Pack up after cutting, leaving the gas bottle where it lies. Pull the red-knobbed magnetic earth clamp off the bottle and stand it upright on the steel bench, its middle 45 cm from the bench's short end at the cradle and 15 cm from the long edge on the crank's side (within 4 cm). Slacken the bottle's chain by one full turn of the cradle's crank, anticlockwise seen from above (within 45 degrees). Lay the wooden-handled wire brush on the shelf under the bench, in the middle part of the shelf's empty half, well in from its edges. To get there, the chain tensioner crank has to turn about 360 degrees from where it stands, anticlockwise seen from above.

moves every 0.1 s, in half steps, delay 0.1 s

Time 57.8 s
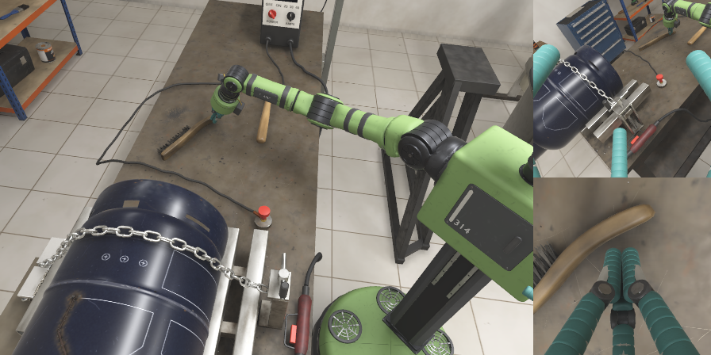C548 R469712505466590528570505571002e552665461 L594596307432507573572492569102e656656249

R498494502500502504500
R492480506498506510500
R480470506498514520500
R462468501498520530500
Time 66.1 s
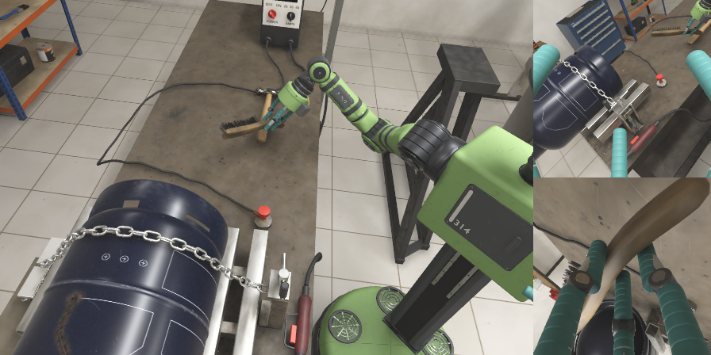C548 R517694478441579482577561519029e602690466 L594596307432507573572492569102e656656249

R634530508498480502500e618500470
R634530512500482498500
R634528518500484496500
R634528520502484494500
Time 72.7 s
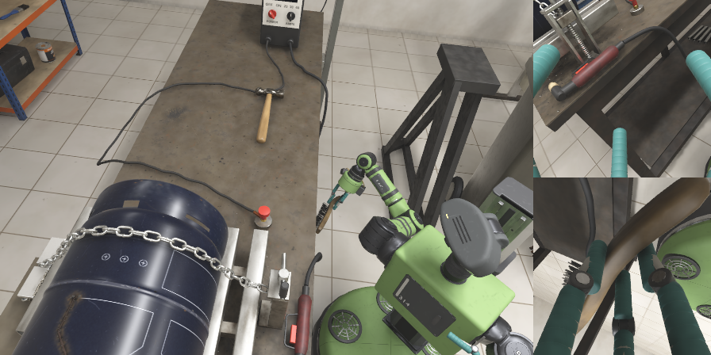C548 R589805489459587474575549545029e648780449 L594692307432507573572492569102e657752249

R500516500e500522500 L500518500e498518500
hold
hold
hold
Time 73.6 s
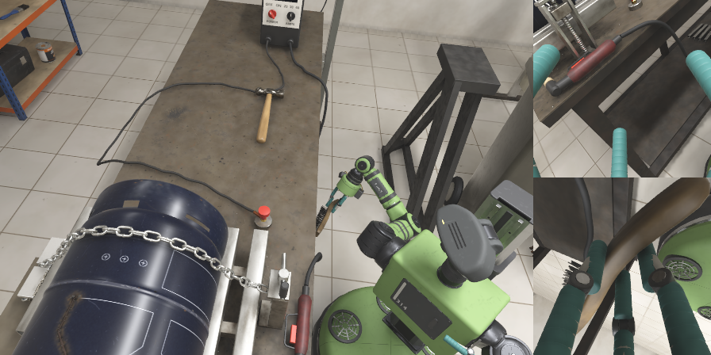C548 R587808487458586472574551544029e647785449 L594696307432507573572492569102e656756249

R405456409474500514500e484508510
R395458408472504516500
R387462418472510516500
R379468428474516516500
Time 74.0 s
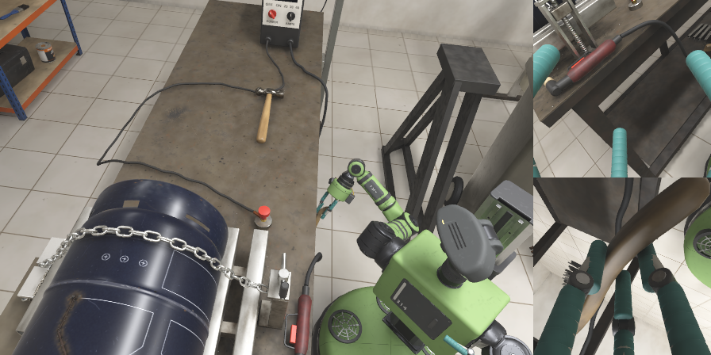C548 R573801473452579461570561537029e645786450 L594696307432507573572492569102e656756249

R371482442478522514500
R367500454484526512500e432546505
R368528466492524506500e428546503
R374554474500520500500e426542503
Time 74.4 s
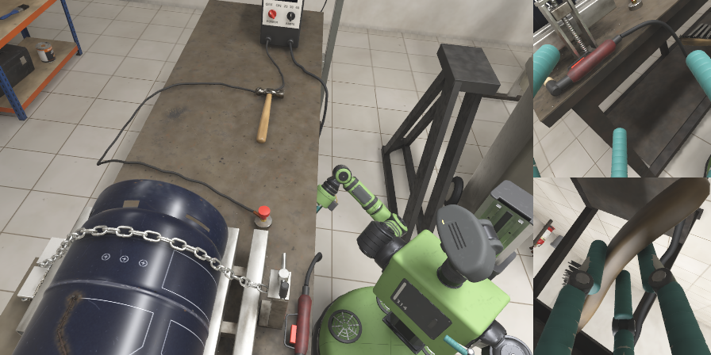C548 R552797462442569457568570521029e636792452 L594696307432507573572492569102e656756249

R384578480506512492500e428532507
R394594484510508486500e428526509
R404604489514502482500
R412612491518498480500
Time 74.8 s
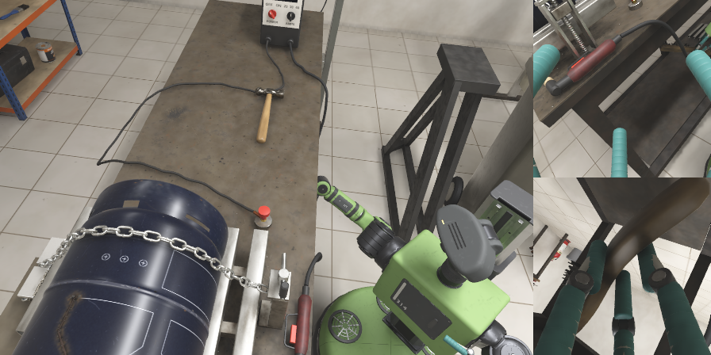C548 R532808458440571463572568515029e624798453 L594696307432507573572492569102e656756249

R418618491520496478500
R422622493522494476500
R426624493522492476500
R428624495522492476500
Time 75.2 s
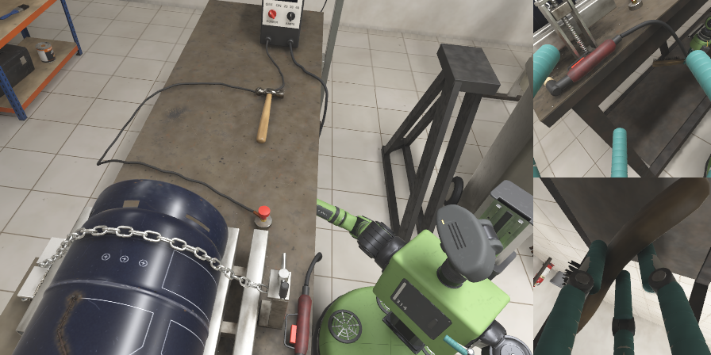C548 R517827456451582470579556523029e611799456 L594696307432507573572492569102e656756249

R430624495522492476500
R430624497522492478500
R430624497522492478500
R430624497520492480500e386504466
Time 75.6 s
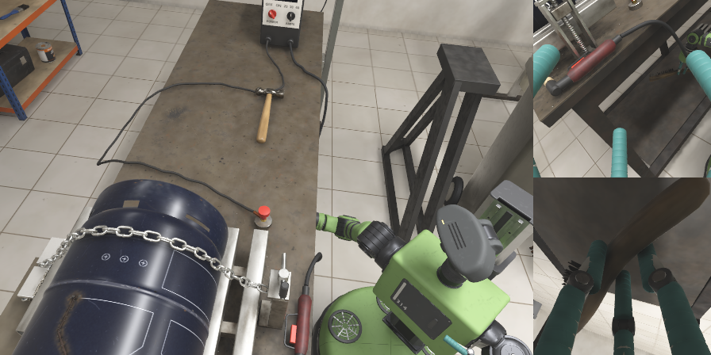C548 R505848454464591478585541533029e595800456 L594696307432507573572492569102e656756249

R430624499520494482500e381502452
R434618501518494484500
R444602503514496488500
R458580503
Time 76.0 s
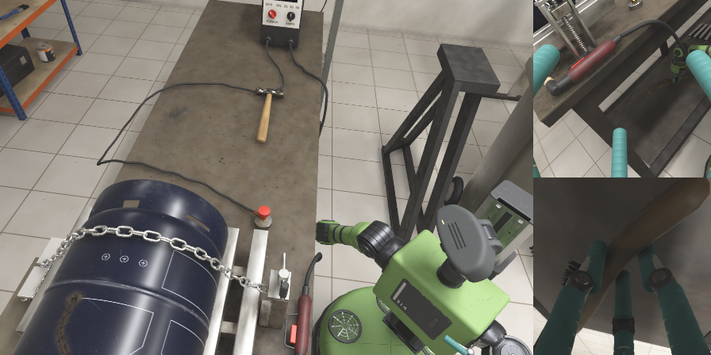C548 R493869454475596487588528540029e575800450 L594696307431507573572492569102e656756249

R476550504506498498500
hold
hold
R500500502
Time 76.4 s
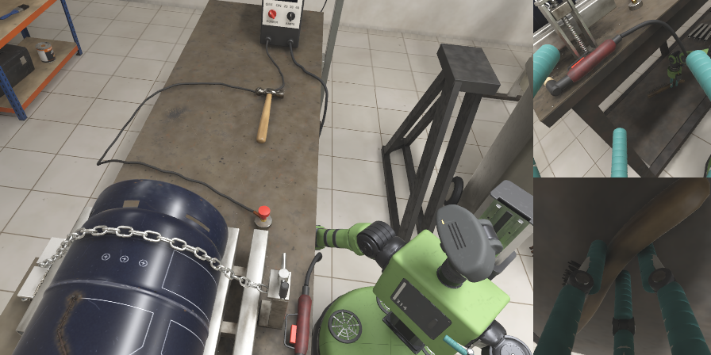C548 R488879454478597491588523542029e563798443 L594696307432507573572492569102e656756249

hold
hold
R500504500
R500508500
R502514498
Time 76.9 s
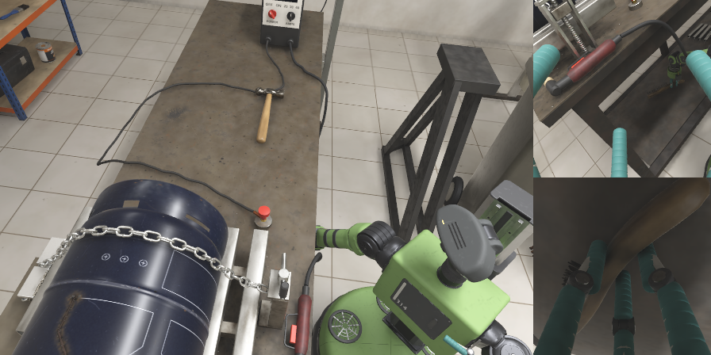C548 R488880454479597492588523542029e563798443 L594696307432507573572492569102e656756249

R502514498
R504516498
R502514500
R502514500
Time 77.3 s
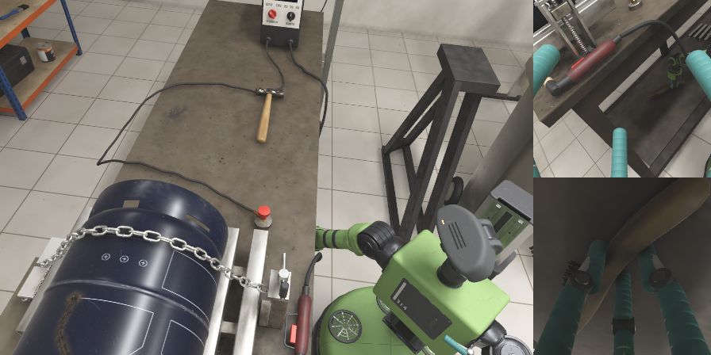C548 R488882454479597492588523542029e562798442 L594696307432507573572492569102e656756249

R502514498
R502514498
R502514498
R502514500
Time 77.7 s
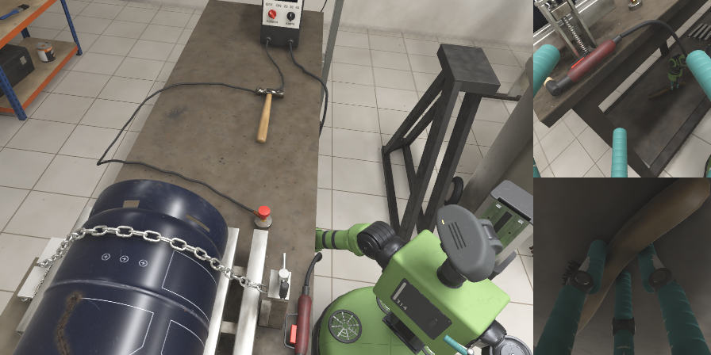C548 R488884454478597492588523542029e561798440 L594696307432507573572492569102e656756249

R500500500
hold
hold
hold
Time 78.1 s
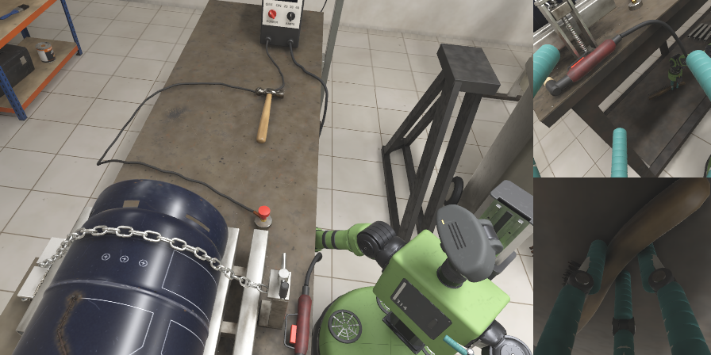C548 R488884454478597491588523542029e561798440 L594696307432507573572492569102e656756249

hold
hold
R500500502500500498515
hold
hold
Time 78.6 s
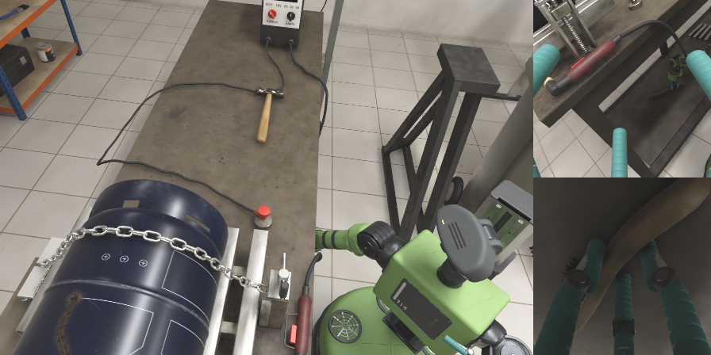C548 R488884454479597491588523542041e561798440 L594696307432507573572492569102e656756249

hold
R500490500
R502468500
R502444500
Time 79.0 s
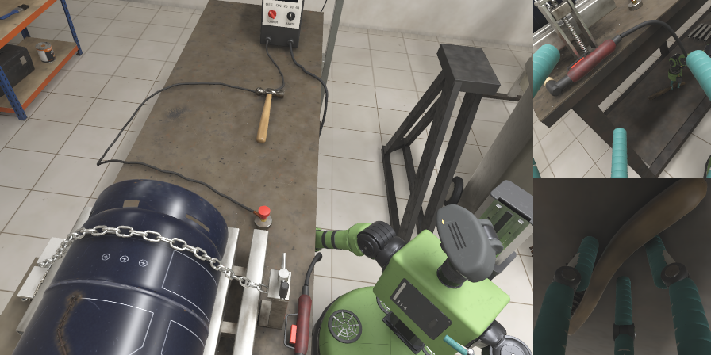C548 R488884454479597492588522542044e560797440 L594696307432507573572492569102e656756249

R508428502500500502503
R516418502496500504500
R532412502492502508500e575504549
R548404503488504512500e593506549
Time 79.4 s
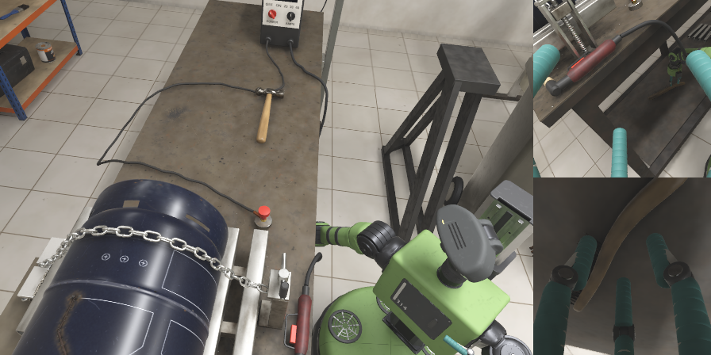C548 R490872454478597491588524542047e568798447 L594696307432507573572492569102e656756249

R562396503484506514500e607506546
R568392505482506516500e611504542
R572388505480508518500e610502532
R572388507480508520500e608500520
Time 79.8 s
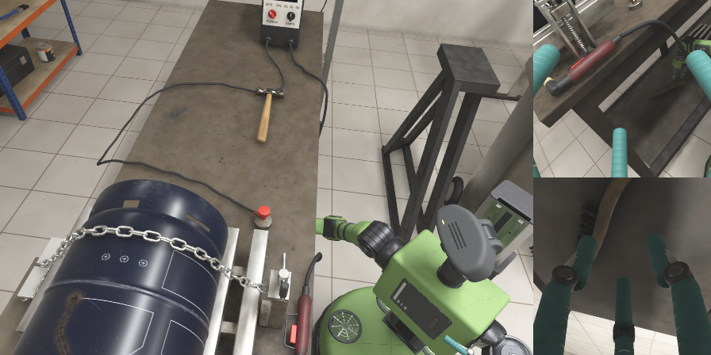C548 R500854455469594484586535537047e584799455 L594696307432507573572492569102e656756249

R572388507480508522500
R570390507480508524500
R568394507480508524500
R562404507482506522500
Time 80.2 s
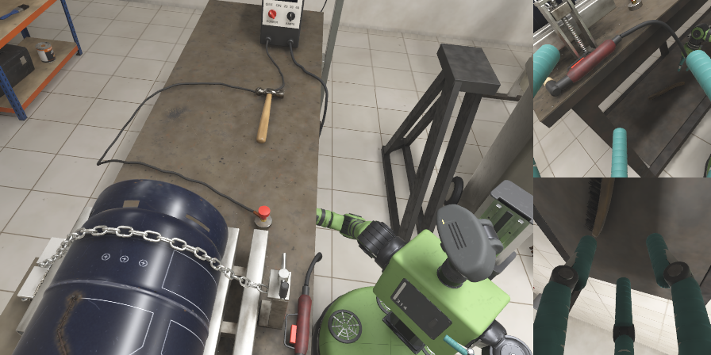C548 R512835456457587476583549528047e602799458 L594696307432507573572492569102e656756249

R550422505484504516500
R534446505488502512500
R518472502492502506500
hold
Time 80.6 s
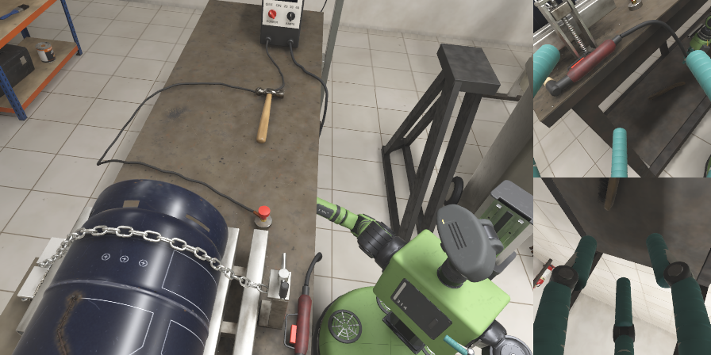C548 R520823457448580470578559522047e613798457 L594696307432507573572492569102e656756249

hold
hold
hold
hold
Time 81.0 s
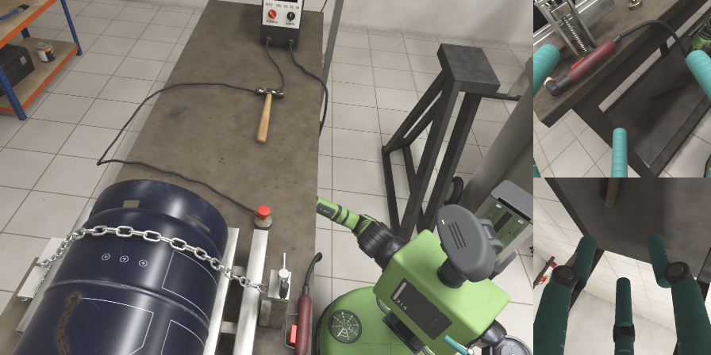C548 R520822457448580469578559521047e614798456 L594696307432507573572492569102e656756249

hold
hold
hold
hold
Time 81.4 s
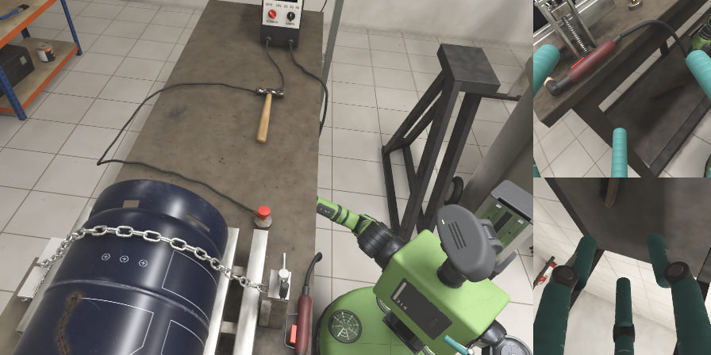C548 R520822457448580469578559521047e614798456 L594696307432507573572492569102e656756249

done
